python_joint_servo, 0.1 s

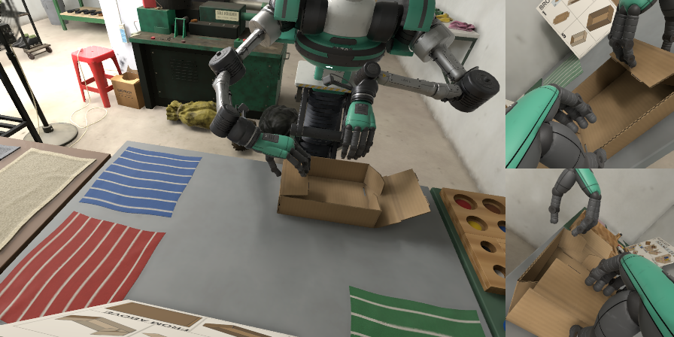R joints 63 33 -50 62 -63 77 99, 572 -110 874, -1 42 -91, -4 91 42, 56, tips 15 12 124, 21 82 126, 4 82 125, -12 82 122, -28 84 109. L joints 69 38 -77 125 20 -88 76, 479 35 898, 21 0 -98, -97 7 -21, 36, tips 15 -21 124, 21 -72 125, 4 -72 125, -12 -72 122, -28 -74 109. Torso joints 229. Base. Camera 1157 -123 1357, -75 -12 -65, -19 98 5
right.servo_j([1.106, 0.584, -0.876, 1.084, -1.104, 1.337, 1.721])
right.gripper.move(0.056)
right.move_thumb(0.015, 0.012, 0.124)
right.move_index(0.021, 0.082, 0.126)
right.move_middle(0.004, 0.082, 0.125)
right.move_ring(-0.012, 0.082, 0.122)
right.move_little(-0.028, 0.084, 0.109)
left.servo_j([1.203, 0.663, -1.346, 2.189, 0.344, -1.533, 1.330])
left.gripper.move(0.036)
left.move_thumb(0.015, -0.021, 0.124)
left.move_index(0.021, -0.072, 0.125)
left.move_middle(0.004, -0.072, 0.125)
left.move_ring(-0.012, -0.072, 0.122)
left.move_little(-0.028, -0.074, 0.109)
torso.move(0.229)
base.move(0.000, 0.000, 0.000)

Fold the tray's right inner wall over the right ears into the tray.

right.servo_j([1.107, 0.583, -0.879, 1.081, -1.108, 1.339, 1.721])
right.gripper.move(0.054)
right.move_index(0.021, 0.083, 0.126)
right.move_middle(0.005, 0.080, 0.125)
left.servo_j([1.190, 0.661, -1.360, 2.208, 0.318, -1.550, 1.342])
left.move_index(0.021, -0.072, 0.126)
